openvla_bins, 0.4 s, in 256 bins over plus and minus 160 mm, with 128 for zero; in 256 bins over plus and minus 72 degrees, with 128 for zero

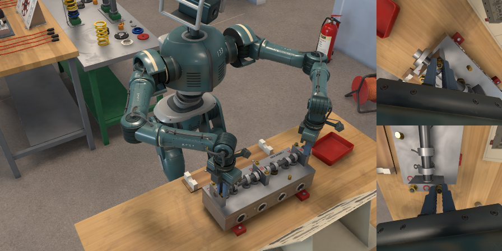R 115 218 1269, 2 76 65, 69 45 -56, 12. L 440 92 1409, 2 77 64, -49 56 -66, 12. Base. Camera 1162, -2 -77 -64

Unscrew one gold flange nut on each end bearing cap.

128 128 128 126 64 73 0 128 128 128 127 65 76 0 128 128 128
